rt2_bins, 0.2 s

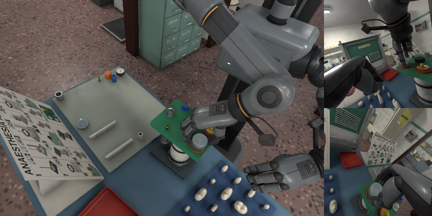R 539 29 244, 0 0 -100, 48 -88 0, 41, tips 16 18 124, 26 76 125, 6 75 124, -13 41 58. L 529 177 236, 23 -53 -82, -84 32 -44, 0, tips 15 -38 123, 24 -49 124, 6 -50 124, -13 -51 121. Base. Camera 849 101 723, -53 -35 -77, -62 78 7

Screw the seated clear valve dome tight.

0 128 128 128 128 128 183 113 128 122 128 129 132 128 128 132 128 128 127 133 128 128 128 128 128 128 255 128 128 128 128 127 128 128 128 128 128 128 128 128 128 128
